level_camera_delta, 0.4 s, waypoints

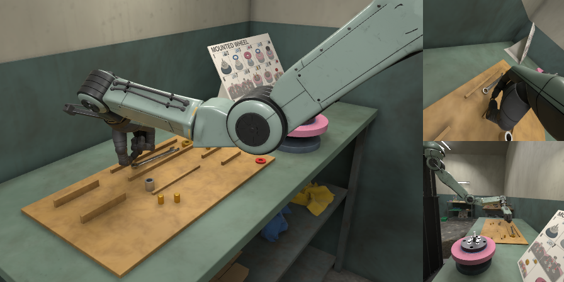R -202 442 859, 0 100 3, 36 -2 93, 1, tips 22 41 129, 25 67 131, 8 54 78, -13 51 69. Base. Camera 493, 0 41 91, 100 0 0

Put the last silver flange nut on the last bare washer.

R632468558499523499499t501505498i500496498m500500501r500500500 B500500500
